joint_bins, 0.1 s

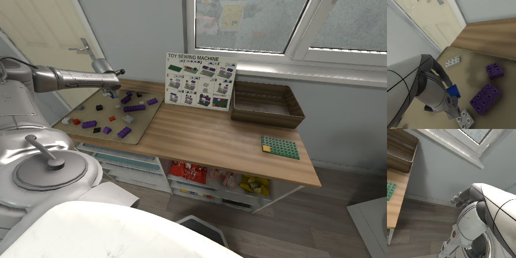R joints 37 124 -38 118 -84 48 -140, 463 -469 248, 0 0 -100, 97 -26 0, 104, tips 9 -10 133, 25 112 135, 7 113 135, -11 113 131. L joints 57 91 -84 81 61 -60 97, 565 787 61, 0 1 -100, -23 -97 -1, 13, tips 16 -30 123, 18 -71 124, 7 -48 68, -11 -47 60. Torso joints 636. Base. Head 24 48. Camera 125 33 533, 61 27 -74, 41 -91 0

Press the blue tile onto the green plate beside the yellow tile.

128 128 128 128 128 128 128 255 128 128 128 128 128 128 128 128 128 128 128 128 129 133 129 145 122 123 133 0 128 128 128 128 128 128 128 128 128 128 128 128 128 128 128 128 128 128
